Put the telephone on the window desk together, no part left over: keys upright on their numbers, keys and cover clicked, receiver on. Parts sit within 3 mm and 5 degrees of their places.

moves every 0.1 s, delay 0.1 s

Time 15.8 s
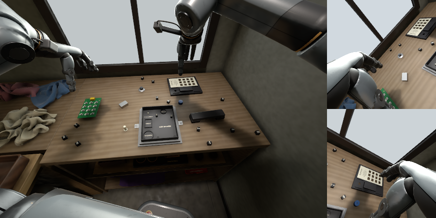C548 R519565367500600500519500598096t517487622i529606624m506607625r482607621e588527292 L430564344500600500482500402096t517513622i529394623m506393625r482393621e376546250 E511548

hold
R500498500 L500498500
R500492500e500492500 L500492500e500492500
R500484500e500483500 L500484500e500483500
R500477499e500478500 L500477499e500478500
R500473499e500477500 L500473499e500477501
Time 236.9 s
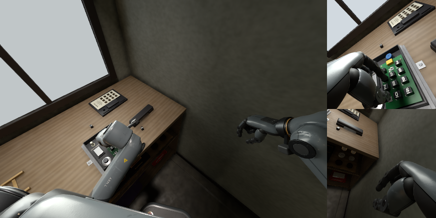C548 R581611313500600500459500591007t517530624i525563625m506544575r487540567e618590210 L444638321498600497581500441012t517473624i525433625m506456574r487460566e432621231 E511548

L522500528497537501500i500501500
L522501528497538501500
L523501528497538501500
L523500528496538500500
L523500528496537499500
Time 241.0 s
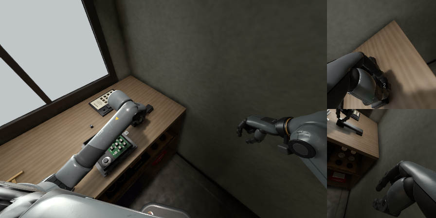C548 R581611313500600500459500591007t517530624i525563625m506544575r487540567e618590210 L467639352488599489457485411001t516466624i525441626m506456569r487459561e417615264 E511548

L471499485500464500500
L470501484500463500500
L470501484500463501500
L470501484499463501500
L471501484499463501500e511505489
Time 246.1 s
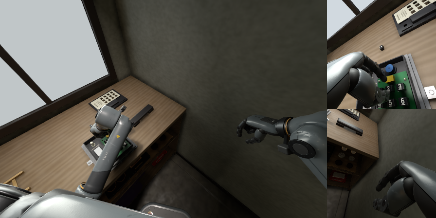C548 R581611313500600500459500591007t517530624i525563625m506544575r487540567e618590210 L430643331507599493594491466008t517471624i525436625m506456574r487460566e433623243 E511548

L514502490505500507500
L508504495
L502508499
L499511500500500500500
L500510500
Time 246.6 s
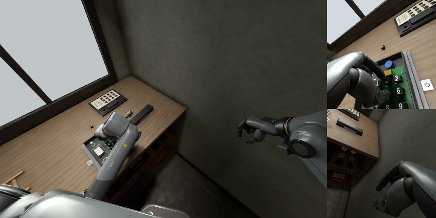C548 R581611313500600500459500591007t517530624i525563625m506544575r487540567e618590210 L434645329499600499594501466008t517471624i525437625m506456574r487460566e434622238 E511548

hold
hold
hold
L499493501498502499500t500502500i500495501e495500504
R500500501 L495478503498506499500t501502500e490499508
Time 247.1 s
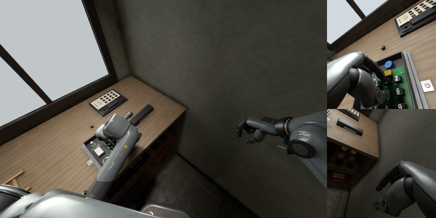C548 R581611313500600500459500591007t517530624i525563625m506544575r487540567e618590210 L434645329498600500594502466008t516471624i525437625m506456574r487460566e433622238 E511548

L483477512499518499500
L472486518499530499500t500501500i500500499
L466494521500536500500
R499499500 L464498522501537500500i500501500
R499500501 L464499523501538500500e459477490
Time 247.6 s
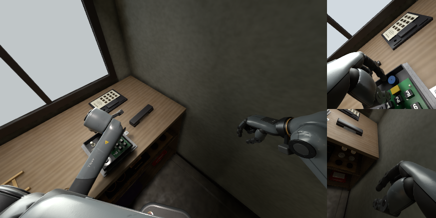C548 R581611313500600500459500591007t517530624i525563625m506544575r487540567e618590210 L424638336499600498574499433012t517473624i525434625m506456575r487460566e420618237 E511548

L465499523501538499500e459475495
L465500523501538499500
L464501522501538500500
L464500523501538500500
L466502522501536499500
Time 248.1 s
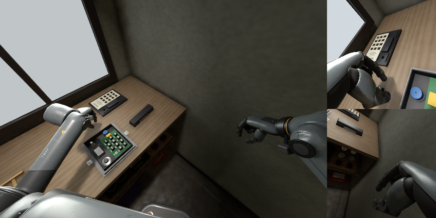C548 R581611313500600500459500591007t517530624i525563625m506544575r487540567e618590210 L405638347499600498512498401011t517473624i525434625m506456575r487460566e399605236 E511548

R500500500 L473509518501527499500
L482516512501517499500
R501500499 L493513506501508500500
hold
L500500500501500500500
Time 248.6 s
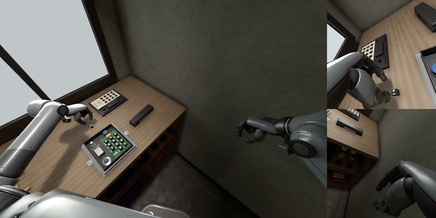C548 R581611312500600500459500591007t517530624i525563625m506544575r487540567e618590210 L393643355499600499469499405011t517473624i525434625m506456575r487460566e391596245 E511548

hold
hold
R499500501 L499500499
hold
L500506500
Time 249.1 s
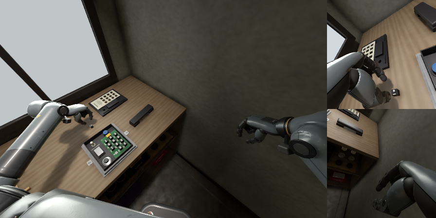C548 R581611313500600500459500591007t517530624i525563625m506544575r487540567e618590210 L393643355500600500470500405011t517473624i525434625m506456575r487460566e391596244 E511548

L501517500
L500524500
L500526500
L500519500
L500509500
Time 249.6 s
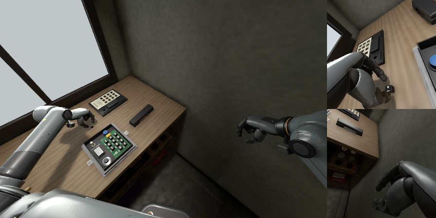C548 R581611313500600500459500591007t517530624i525563625m506544575r487540567e618590210 L393652355500600500470500405011t517473624i525434625m506456575r487460566e393598245 E511548

hold
hold
Lt500497500i500504500
Lt500495500i499506500
Li499506500
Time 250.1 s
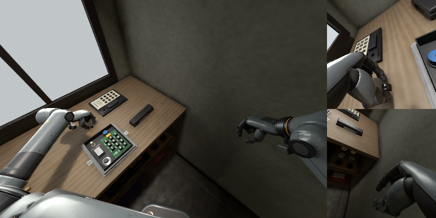C548 R581611313500600500459500591007t517530624i525563625m506544575r487540567e618590210 L393655355500600500470500405008t517471624i525438625m506456575r487460566e393599245 E511548

Lt500495500i499506500
Lt500496500i499506500
Lt500499500i500503499
Lt501496498i500506497m500500499r500500499
Lm500500497r500500497
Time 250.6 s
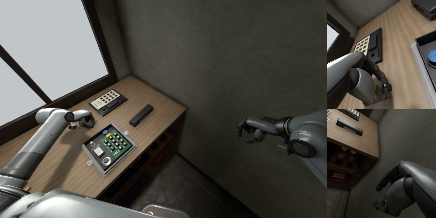C548 R581611313500600500459500591007t517530624i525563625m506544575r487540567e618590210 L393654355500600500470500405003t516469624i524442625m506456574r487460566e393599245 E511548

Lt501493498i499506498
L500498500m500500497r500500497
L500494500t501494499m500500497r500500497
L500483500
L501470499
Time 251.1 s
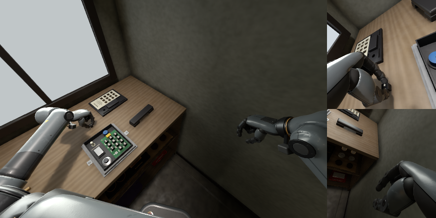C548 R581611313500600500459500591007t517530624i525563625m506544575r487540567e618590210 L393651355500600500470500405002t516468623i524443625m506456570r487460561e392598245 E511548

L506463494500495500500
L513465488499489500500
L525478476499478500500e512512474
L537492467499468500500
L542498463500463500500m500500499r500499499
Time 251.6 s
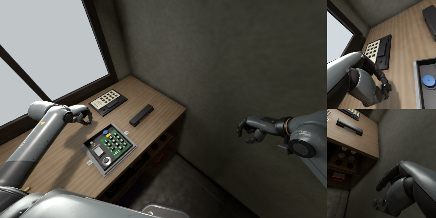C548 R581611313500600500459500591007t517530624i525563625m506544575r487540567e618590210 L403638346500600499500499400002t516468623i524443625m506456569r487460561e396601234 E511548

L543500462500462500500
L544501462500462500500
L544501463500462500500
L543501463499462500500
L543501463499463500500
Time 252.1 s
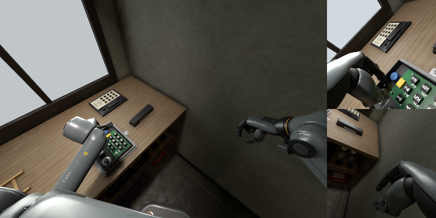C548 R581611313500600500459500591007t517530624i525563625m506544575r487540567e618590210 L426637326500600500566500425002t516468623i524443625m506456568r487459560e418615224 E511548

L541503464499465500500
L537507468499469500500
L525516479498479500500
L513521490498490500500e512501497
L505516497e502500498
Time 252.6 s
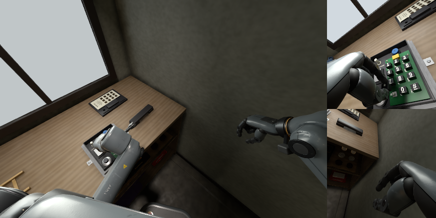C548 R581611313500600500459500591007t517530624i525563625m506544575r487540567e618590210 L441643312499600500593501462002t516468623i524443625m506456568r487459560e435619222 E511548

L501506499499499500500
hold
L501500500
hold
R500500500
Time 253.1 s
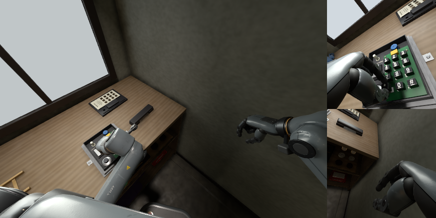C548 R581611313500600500459500591007t517530624i525563625m506544575r487540567e618590210 L442644312499600499593500463002t516468623i524443625m506456568r487459560e435619222 E511548

L500501500
L500503500
L500505500500500499500
L500505500
L500505500
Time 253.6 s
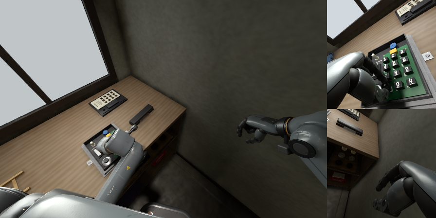C548 R581611313500600500459500591007t517530624i525563625m506544575r487540567e618590210 L442646312500600499593500463002t516468623i524443625m506456568r487459560e435619221 E511548

L499504500
L499503500
hold
hold
hold
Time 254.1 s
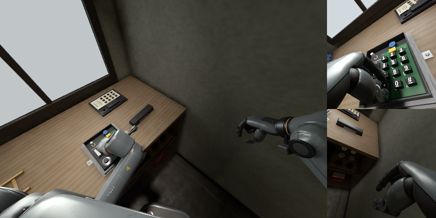C548 R581611313500600500459500591007t517530624i525563625m506544575r487540567e618590210 L442647312500600499593500463002t516468623i524443625m506456568r487459560e435619221 E511548

Lt501497499i500503499
Lt500499500i500500501
Lt500501500i500499500
Lt500502500i500498500
Lt500502500i500497500
Lt500503500i500496500
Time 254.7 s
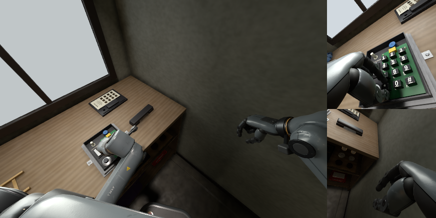C548 R581611313500600500459500591007t517530624i525563625m506544575r487540567e618590210 L442647312500600499593500463005t516470624i524442625m506456568r487459560e435619221 E511548

Lt500502500i500496500
Lt500499500i500496500
Li500496501
Li500495501
hold
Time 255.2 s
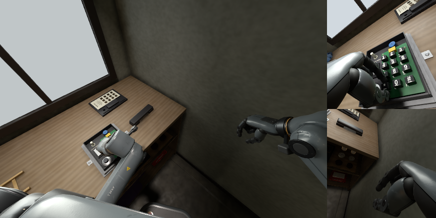C548 R581611313500600500459500591007t517530624i525563625m506544575r487540567e618590210 L442647312500600499593500463006t516471624i525440625m506456568r487459560e435619221 E511548

L500500500
L500499500
L500499500i500496501
L500495500
L500489500
L500489500
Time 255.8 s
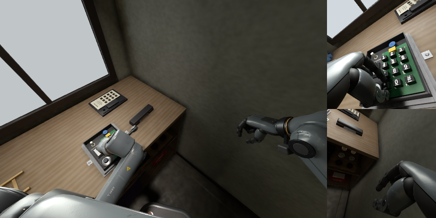C548 R581611313500600500459500591007t517530624i525563625m506544575r487540567e618590210 L442646312500600499593500463007t516470624i525437625m506456568r487459560e436619221 E511548

Lm500500501r500500501
L500499500t501500500i500501500m500500504r500501504
Li500501499m500500505r500501505
Lm500500504r500501504
L503500498m500500503r500500503
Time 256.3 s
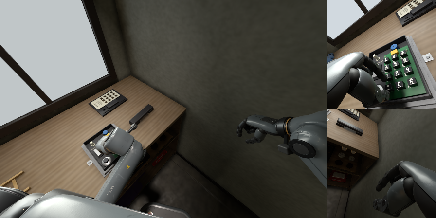C548 R581611313500600500459500591007t517530624i525563625m506544575r487540567e618590210 L442643312500600499593500463007t517470624i525436625m506456572r487460564e436620222 E511548

L509500494500500501500
L510502493
R501500499 L505504496
L501507499
L500510500
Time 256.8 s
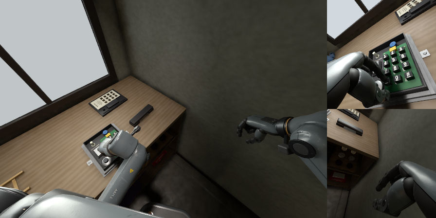C548 R581611313500600500459500591007t517530624i525563625m506544575r487540567e618590210 L445644310499600499593501463007t517470624i525436625m506456575r487460567e437619220 E511548

L500510500e496498498
Li500499501
hold
hold
Li500498502
